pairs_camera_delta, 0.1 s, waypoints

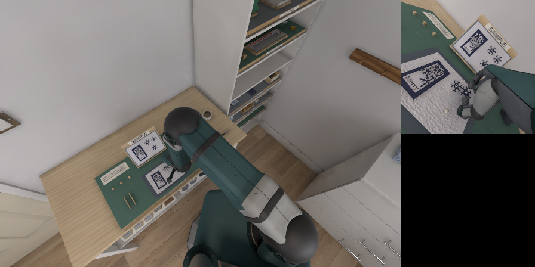R -170 177 971, 0 50 86, -72 -60 35, 15, tips 17 26 107, 17 67 108, 6 44 67. Base. Camera 971, 0 -50 -87

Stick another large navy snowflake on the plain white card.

position x=+13 y=-6 z=+4 rotation rx=+0.0 ry=+1.2 rz=+1.0 grip=-3 thumb thumb_x=+0 thumb_y=+1 thumb_z=-1 index index_x=+0 index_y=-4 index_z=-2 middle middle_x=+0 middle_y=+0 middle_z=+0 | base forward=+0 left=+0 turn_left=+0.0
